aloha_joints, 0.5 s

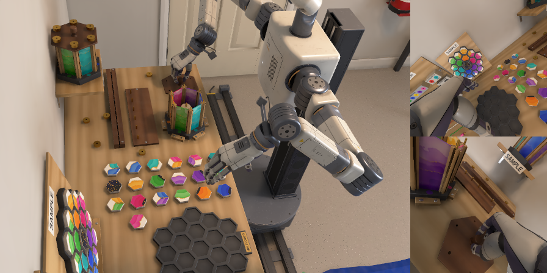R joints 103 65 -123 140 39 -58 76, 418 -196 31, 0 0 -100, 96 27 0, 8, tips 15 31 124, 15 63 125, 7 44 73, -10 40 65, -21 39 59. L joints 89 93 -53 105 92 -89 13, 429 499 308, 0 0 -100, -100 0 0, 96, tips 15 12 123, 21 -106 124, 4 -106 125, -13 -107 122, -28 -104 102. Torso joints 624. Base. Camera 732 1134 1197, -22 -64 -74, -97 21 11
[1.555, 1.621, -0.919, 1.834, 1.598, -1.554, 0.223, 1.00, 0.015, 0.012, 0.123, 0.021, -0.106, 0.124, 0.004, -0.106, 0.125, -0.013, -0.107, 0.122, -0.028, -0.104, 0.102, 1.796, 1.140, -2.152, 2.444, 0.674, -1.007, 1.334, 0.08, 0.015, 0.031, 0.124, 0.015, 0.063, 0.125, 0.007, 0.044, 0.073, -0.010, 0.040, 0.065, -0.021, 0.039, 0.059, 0.624, 0.000, 0.000, 0.000]

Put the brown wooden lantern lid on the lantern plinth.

[1.555, 1.620, -0.919, 1.833, 1.598, -1.554, 0.223, 1.00, 0.015, 0.012, 0.123, 0.021, -0.106, 0.124, 0.004, -0.106, 0.125, -0.013, -0.107, 0.122, -0.028, -0.104, 0.102, 1.871, 1.142, -2.107, 2.442, 0.811, -1.029, 1.272, 0.00, 0.017, 0.048, 0.119, 0.017, 0.047, 0.120, 0.007, 0.044, 0.067, -0.010, 0.040, 0.059, -0.021, 0.040, 0.054, 0.624, 0.000, 0.000, 0.000]
